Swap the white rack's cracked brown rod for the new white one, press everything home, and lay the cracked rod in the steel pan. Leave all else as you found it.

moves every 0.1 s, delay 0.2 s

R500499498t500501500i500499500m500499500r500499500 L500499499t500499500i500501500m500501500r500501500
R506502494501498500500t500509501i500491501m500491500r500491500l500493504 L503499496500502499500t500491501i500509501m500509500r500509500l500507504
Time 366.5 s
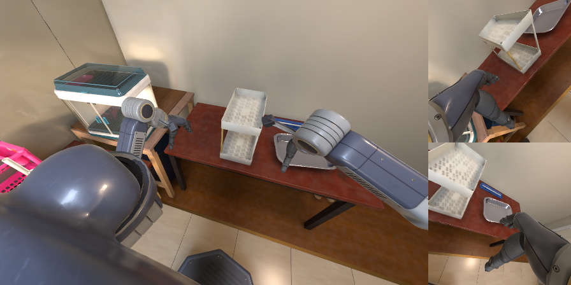C547 R563600328500600500557500582096t515488623i521606624m504606625r487607622l472604602e608568259 L465617364500600499444499417096t515512623i521394624m504394625r487393622l472396602e426619294 E535547

R515506488502495500500t500511501i500487501m500488500r500488500l500491505 L507500492501506497500t500488501i500513501m500512500r500512500l500509505
R526510481503491500500t500515501i500486501m500488500r500488500l501491504 L511500487502510496500t500485501i500514501m500512500r500512500l501509504
R534513474503487501500t500513500i500488500m500488500r500488500l501490504e528518445 L515500482502513494500t500487500i500512500m500512500r500512500l501510504
R539515470504485501500t500512500i500489500m500488500r500488500l500492502e526521432 L517501480502515493500t500488500i500511500m500512500r500512500l500508502
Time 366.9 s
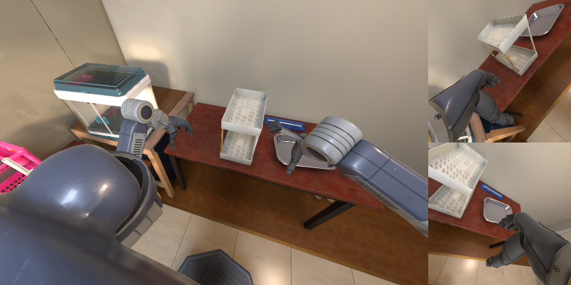C547 R569603323500600502550498586079t515500624i521592626m504595625r488595622l472596607e614572249 L468617361504600500437503422078t515500624i521408626m504405625r488405622l472404607e428621292 E535547

R540516470504485501500t500513500i500489500m500488500r500488500l500487502e519521427 L517502480502515493500t500487500i500511500m500512500r500512500l500513502
R540517470504485500500t500512500i500488500m500488500r500488500l500487500e510521425 L517502480501515493500t500488500i500512500m500512500r500512500l500513500
R541517470504485500500t500510500i500488500m500488500r500488500l500489500e501520426 L518502481501516493500t500490500i500512500m500512500r500512500l500511500
R540517470505485501500t500509500i500487500m500488500r500488500l500489500e493518430 L518502481501516493500t500491500i500513500m500512500r500512500l500511500
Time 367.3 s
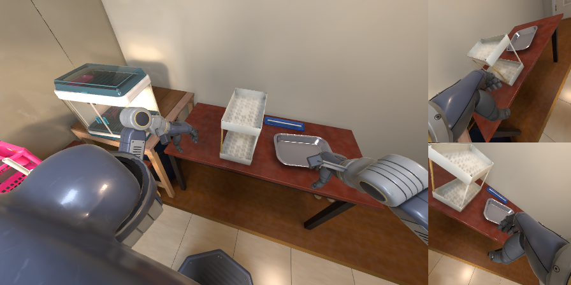C547 R586611312498600508529493595048t515516624i521578626m504580625r488580622l473581609e622581219 L476618353514599501422512439048t515484624i521422626m504420625r488420622l473419609e432625287 E535547

R539518471505484501500t500509500i500494500m500489500r500490500l500494500 L517502480501516492500t500491500i500513500m500512500r500512500l500512500
R536519474504483500500t500508500i500495500m500495500r500495500l500495500 L517502481502516492500t500490500i500512500m500512500r500512500l500512500
R531519477504482500500t500503500m500496500r500497500l500496500 L517502481502516493500t500490500i500507500m500507500r500505500l500505500
R526519481505482500500i500497500m500499500 L517503481501516493500t500496500i500504500m500506500r500506500l500505500
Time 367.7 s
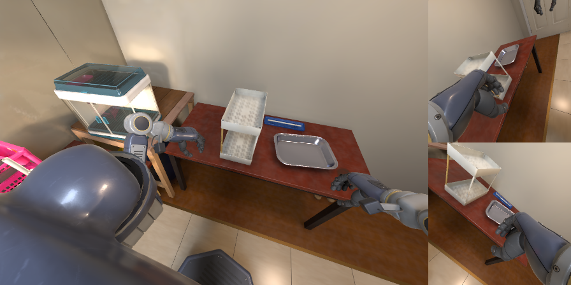C547 R603618300494599514506487599025t515526625i521567626m504566625r488567622l472571609e618588192 L484619345525597499411523460021t515473625i521438626m504436626r487435622l472434609e436627284 E535547

R521519484505482500500t500506498i500495499m500497499 L517503482501516493500t500496500
R515519488505482500500t500502500i500500499m500499500 L518503482501516492500t500497499i500503499m500502499
R510519492505482500500i500501500e493513502 L518502481501516492500t501488496i500506497m500503498
R505519495505482500500e496511507 L517502481502516493500t500498500i500499500m500501500
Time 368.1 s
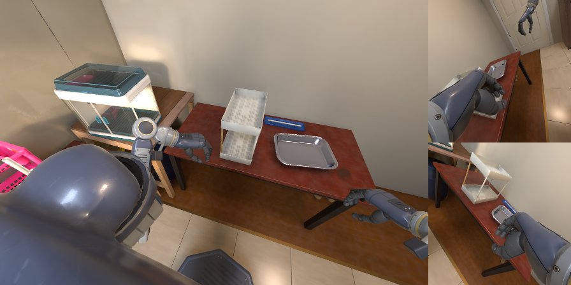C547 R612627293489598519480479596017t515531624i521562625m504564625r488566622l472567609e612594184 L492620337535593493407533483009t515467624i521443626m504441625r487441622l472439609e440630282 E535547

R500519498504482500500 L517503481502516493500i500497501m500500501
R497519500505483500500 L517503482501516493500
R495519501505483500500 L518502482501516493500i500499500
R495519502505483500500 L518502482502516492500e502500500
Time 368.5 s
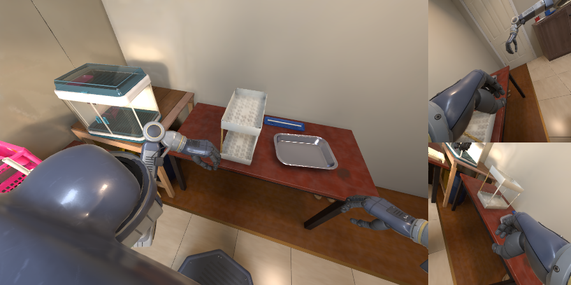C547 R613635292483596522456472585020t515529624i521565626m504564625r488566622l472567609e610600188 L501621329542590486410543506007t515464624i521442626m504442625r488441622l472439609e444631281 E535547

R495518502504483500500 L517503482502516492500
R496515502504486500500 L517503482501515493500
R497511501503489500500 L517502482501515493500
R498506500501494500500 L514502485501512494500
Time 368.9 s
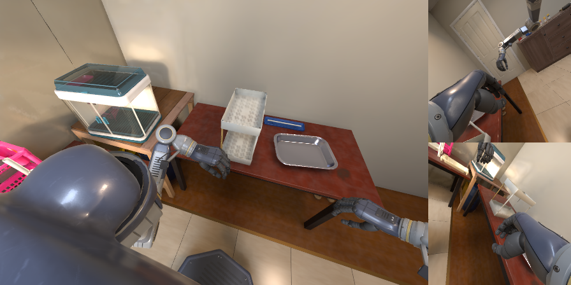C547 R611643293477594524437467570020t515529624i521565626m504564625r488566622l472567609e610603196 L509622321548585478420553528007t515465624i521442625m504442626r488441622l472439609e445631281 E535547

R499502500500498500500 L510501489501509496500
L505500493501506497500
L501500497
L500500499
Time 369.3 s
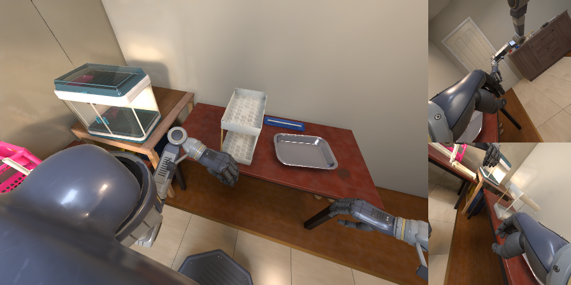C547 R610645294475594524433466566020t515529624i521565626m504564625r488566622l472567609e610603198 L514623316550582472428557540007t515465624i521442625m504442626r488441622l472439609e446631282 E535547

hold
hold
B503501501
B509504505
B518508510
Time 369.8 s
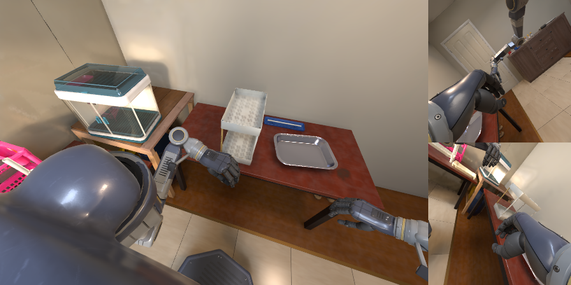C547 R610645294475594524433466566020t515529624i521565626m504564625r488566622l472567609e610603199 L514623316550582472429557540007t515465624i521442625m504442626r488441622l472439609e446631283 E535547

B528513515
B536517519
B543520523
B549523526
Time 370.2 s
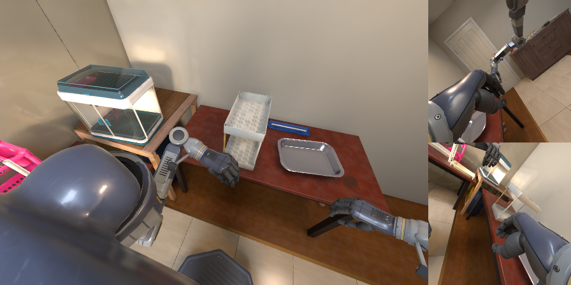C547 R610645294475594524433466566020t515529624i521565626m504564625r488566622l472567609e610603199 L514623316550582472429557540007t515465624i521442625m504442626r488441622l472439609e446631283 E535547

B553525529
B556527531
B558528532
B559528532
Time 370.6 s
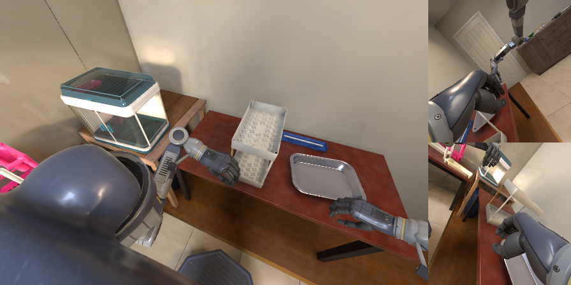C547 R610645294475594524433466566020t515529624i521565626m504564625r488566622l472567609e610603199 L514623316550582472429557540007t515465624i521442625m504442626r488441622l472439609e446631283 E535547

B558527531
B555526530
R499499498 B551524528
B545521525
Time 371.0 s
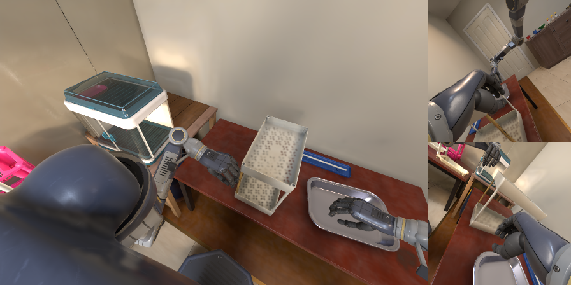C547 R610645293475594523433466566020t515529624i521565626m504564625r488566622l472567609e610603198 L514623315550582471429557540007t515465624i521442625m504442626r488441622l472439609e446631281 E535547

B539518521
B531515517
B523511512
B514506507
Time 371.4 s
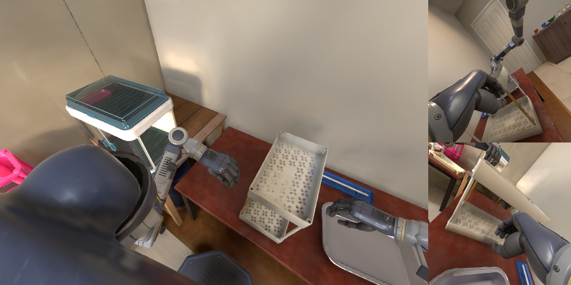C547 R610645293475594523433466566020t515529624i521565626m504564625r488566622l472567609e610603197 L514623315550582471429557540007t515465624i521442625m504442626r488441622l472439609e446631281 E535547

hold
hold
hold
hold
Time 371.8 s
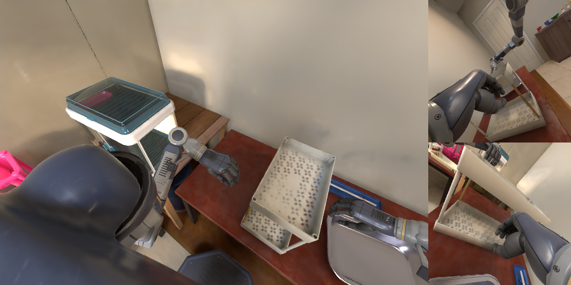C547 R610645293475594523433466566020t515529624i521565626m504564625r488566622l472567609e610603197 L514623315550582471429557540007t515465624i521442625m504442626r488441622l472439609e446631281 E535547

hold
E497501
E479507
E449517
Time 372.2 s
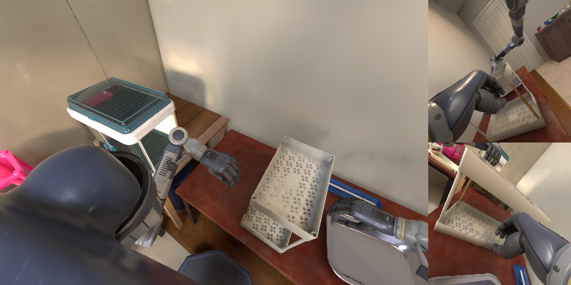C547 R610645294475594523433466566020t515529624i521565626m504564625r488566622l472567609e610603198 L514623316550582472429557540007t515465624i521442625m504442626r488441622l472439609e446631282 E534548

E417528
E397535
E395535
E414529
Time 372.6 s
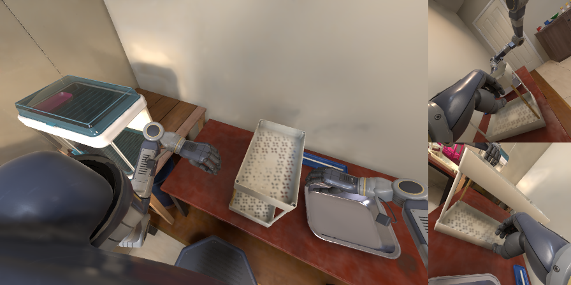C553 R587643324469594515417466544020t515529624i521565626m504564625r488566622l472567609e615601232 L489621317556582487420557518007t515465624i521442625m504442626r488441622l472439609e434629266 E518553

E447518
hold
hold
hold
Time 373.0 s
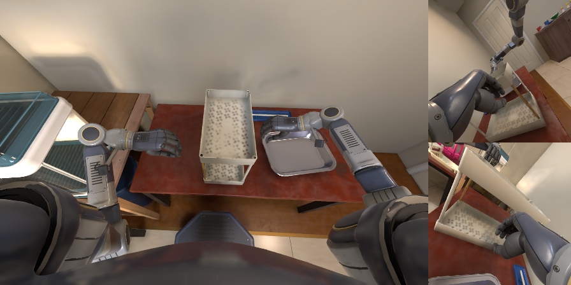C559 R557642347466594506408466518020t515529624i521565626m504564625r488566622l472567609e610600267 L465619312557582504418557494007t515465624i521442625m504442626r488441622l472439609e427628246 E501559

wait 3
R500500499
R500504499e500505500 L500504499e500505500
R500512499e500512501 L500512499e500512500
R500519499e499519501 L500520499e500518500
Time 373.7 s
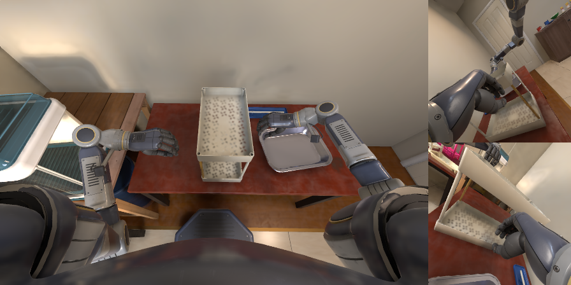C559 R556642347466594506408466517020t515529624i521565626m504564625r488566622l472567609e610600268 L464619311557582505418557493007t515465624i521442625m504442626r488441622l472439609e427628246 E500559

R499524499e498522501 L499525499e502521499
R499524499e499522501 L499524499e502521500
R500522499e499521501 L500521499e501521500
R500519499e500520501 L500519499e499520501
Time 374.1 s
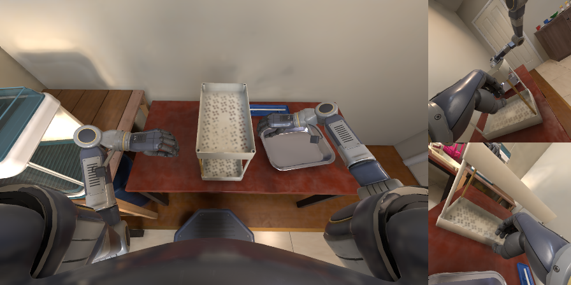C559 R556643347466594505408466517020t515529624i521565626m504564625r488566622l472567609e609602268 L464621311557582504418558493007t515465624i521442625m504442626r488441622l472439609e428629245 E500559

R500518499e500520501 L500519499e498520500
R500518499e500520501 L499520499e498520500
R499519499e500520501 L499520499e499520500
R499516499e501519501 L499516499e497519501
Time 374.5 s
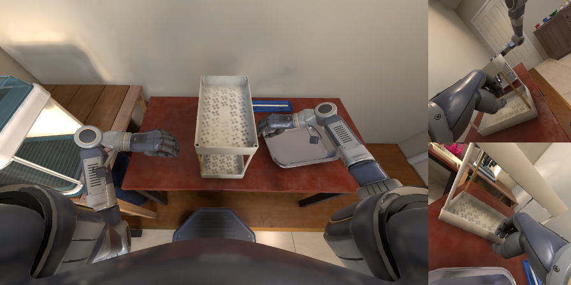C559 R556643347466594505408466517020t515529624i521565626m504564625r488566622l472567609e609602268 L464621311557582505418557493007t515465624i521442625m504442626r488441622l472439609e428629245 E500559

R500509500e502514501 L500509499e495515502
hold
hold
hold
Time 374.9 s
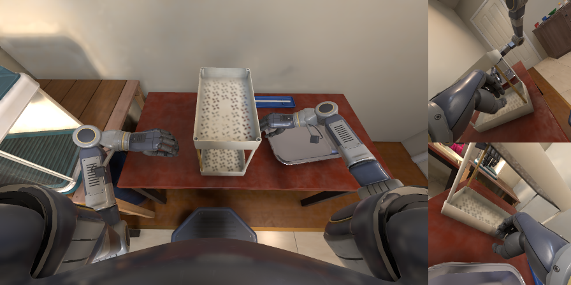C559 R556641347466594506408466517020t515529624i521565626m504564625r488566622l472567609e610600268 L464619311557582504418557493007t515465624i521442625m504442626r488441622l472439609e427628246 E500559

hold
hold
R499500499t504501500i500505501m500501500
Rt528514497i501526501m500512503r500505501l500501500
Rt546532485i503551492m499544503r498527503l496511500
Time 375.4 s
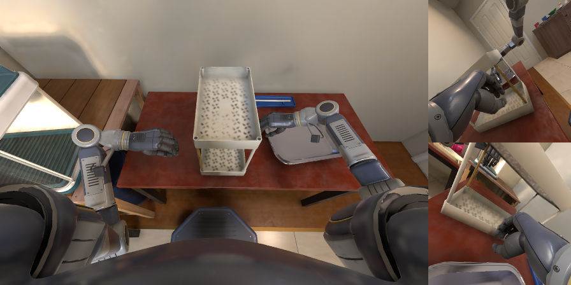C559 R556641347466594506408466517020t515529625i521565626m504564625r488566622l472567609e610600268 L464619311557582505418557493007t515465624i521442625m504442626r488441622l472439609e427628246 E500559

Rt545549468i505564477m500572488r496556493l493524497
Rt520556457i504548475m501567478r496566478l490542486
Rt496546463r497545478l490542478
Ri501508492r499520486l495528481
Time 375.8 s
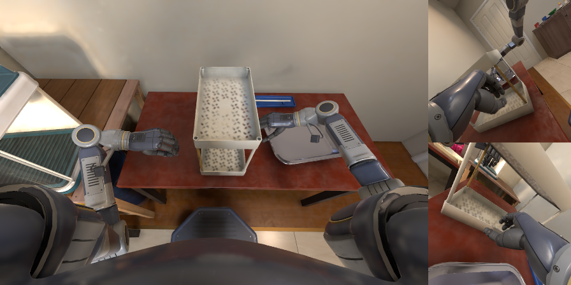C559 R556642347466594505408466517042t567567603i525625613m503623624r485608622l467585608e610600268 L464619311557582505418557493007t515465624i521442625m504442626r488441622l472439609e427628246 E500559

Rt492509493i500496504m500501499
Rt499495506i498456519m500474515r501491507l500501498
Rt499483516i495414501m500420512r503451519l503478514
Rt489473522i495415463m501398471r506408496l512434510
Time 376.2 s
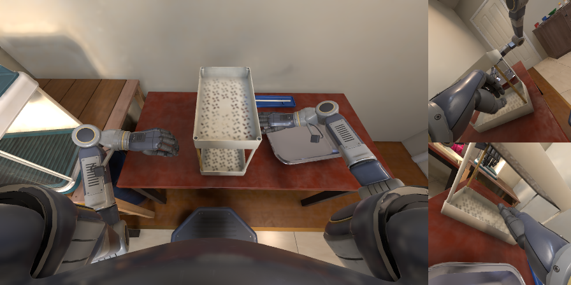C559 R556642347466594505408466517023t559603575i526635605m505646609r483640603l460621588e610600268 L464619311557582505418557493007t515465624i521442625m504442626r488441622l472439609e427628246 E500559

Rt478470520i497451446m501426444r506413450l517420477
Rt480480511i499487464m501472450r504450442l512445454
Rt486490505l507482459
Rt496496502i500500495m500500493l503499485
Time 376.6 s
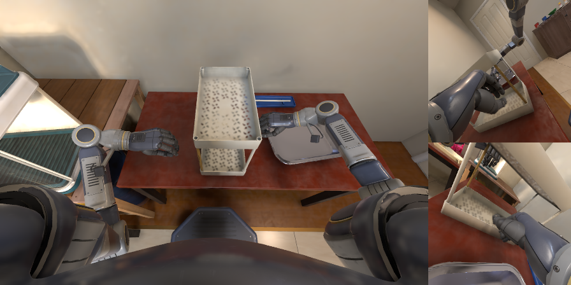C559 R556642347466594505408466517000t543573599i521542572m505540579r490538582l473542585e610600268 L464619311557582505418557493007t515465624i521442625m504442626r488441622l472439609e427628246 E500559

Rt499497501m500501495r500501494l501501495
R494500499t500498500m500501496l501501497 L501501503500500498500
R483501498500499500500i500500499r500501497 L504503509501500494500
R470503498t498500500 L508505516501500489500
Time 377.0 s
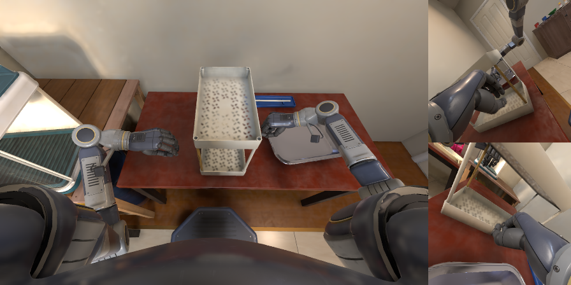C559 R556642347466594506408466517000t535566602i521542564m506540566r490537560l478537556e609600268 L464619311557582505419558493007t515465624i521442625m504442626r488441622l472439609e427628246 E500559

R458504498500498500500t499500500e491506509 L511508522501501485500
R452505498500498500500e490505512 L512510525501501484500
R449506497501498500500e488505514 L513510527502500483500
R449505497501498500500 L518509527502500482500
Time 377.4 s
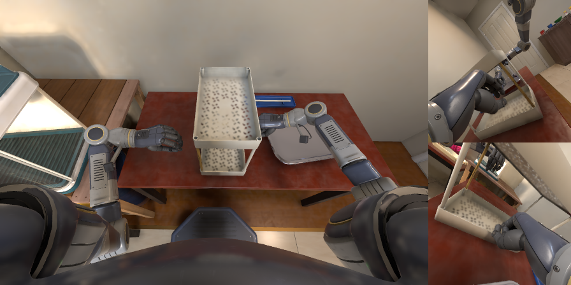C559 R541643347466594504407466515000t535565602i521542564m506540564r490537559l478537555e606602272 L469622320571570504430571495007t515465624i521442625m504442626r488441622l472439609e426627249 E500559

R450505497501498500500 L525508527501501482500
R450505498501498500500e483505519 L534506523501501485500
R450506498500498500500e482502522 L543503517501501489500
R456510498500498500500e481503519 L549500511501502493500
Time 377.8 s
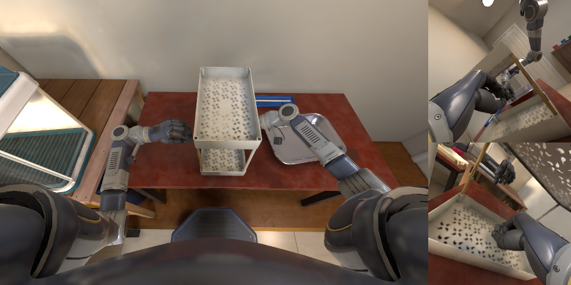C559 R519646346466594504407466512000t535565602i521542564m506540564r490537559l478537555e599605279 L479625332587549504451587497007t515465624i521442625m504442626r488441622l472439609e425626258 E500559

R466518497e480507511 L552497506501502496500
R479525498501499501500e483510504 L552496503501502497500
R491528499 L551496502500502498500
R498528499 L545494502500501498500
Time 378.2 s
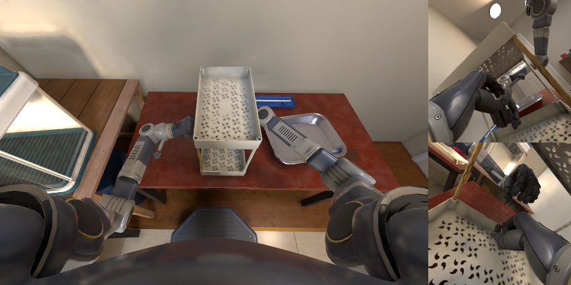C559 R502653345467594503406466509000t535565602i521542564m506540564r490537559l478537555e591607285 L500625336592540502460592499007t515465624i521442625m504442626r488441622l472439609e428625266 E500559

R500525499 L534491501501501498500
R501520499 L520489500
R501515498 L509488499e498497505
R502513498 L502488498
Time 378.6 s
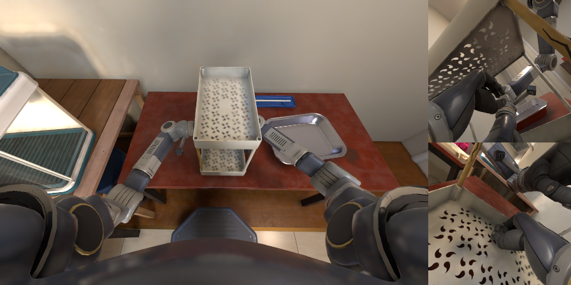C559 R500664345466594503407466509000t535565602i521542564m506540564r490537559l478537555e586611283 L517622338593538499462593500007t515465624i521442625m504442626r488441622l472439609e431624272 E500559

R501517497 L500489499
R500518497t499496504 L499492500
Rt499495504
Rt498493507 L499493500
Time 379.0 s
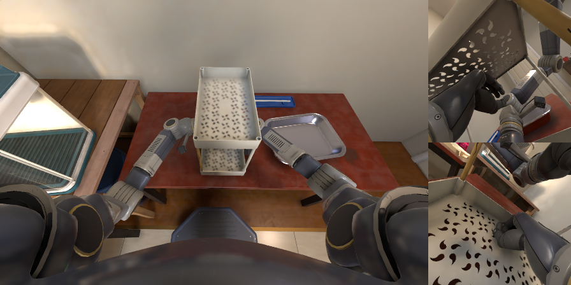C559 R501666346464593503407464509000t535571596i521543564m506540564r490537559l478537555e586612283 L519618338593537500463593500007t515465624i521442625m504442626r488441622l472439609e430624273 E500559

Rt498492508
Rt498491509
Rt497489510
Rt497488510i499500500
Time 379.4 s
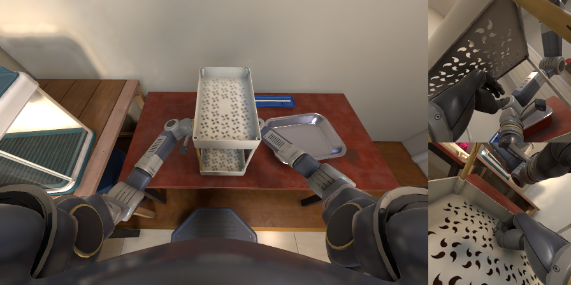C559 R501666346464593502407464510000t535572595i521543564m506540564r490537559l478537555e585612283 L519618338594535500465594500007t515465624i521442625m504442626r488441622l472439609e431624272 E500559

R499516495t497487511 L498494504m500500499
R499517493t497486511 L498492510
R500518495t497485512 L498491503500500504500
R502520501t497484513 L500491483
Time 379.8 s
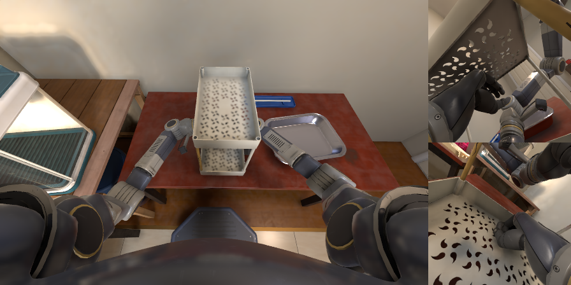C559 R501666346464593502407464510000t534571596i520544563m506540564r490537559l478537555e586612283 L519618339594534500466594501007t515465624i521442625m504442625r488441622l472439609e431623274 E500559

R502521499t497483514e495502501 L499490486
R500521492t495482515 L498489513m500499501
R500521492t494481516 L498488517
R502522499t495480516 L499489490e492501492
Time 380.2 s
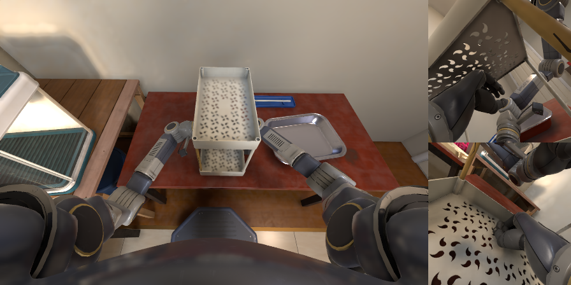C559 R501666346464593502407464511000t535572596i520543563m506540564r490537559l478537555e586612284 L520617338594533499467594499008t515465624i521442625m504442625r488441622l472439609e432624273 E500559

R502522499t495478516 L498489486
R500521492t493477517 L497489512m500501500
R500521492 L497490516
R502522499t494476517i500501500 L498490489
